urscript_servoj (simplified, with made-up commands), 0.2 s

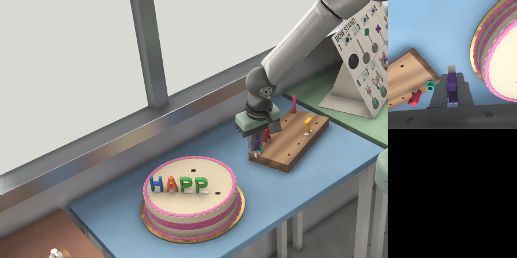R joints -58 30 -4 107 -15 39 75, 372 396 928, 21 -4 -98, 16 99 0, 12. Torso joints 523. Camera -624 1233 1882, 69 -45 -56, -60 -80 -10
servoj([-1.0081, 0.5229, -0.0646, 1.8699, -0.2625, 0.6754, 1.3143])
rq_move(227)
set_torso([0.523])

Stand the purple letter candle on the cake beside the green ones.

servoj([-0.9345, 0.5521, 0.0724, 1.7902, -0.2952, 0.6727, 0.9822])
rq_move(232)
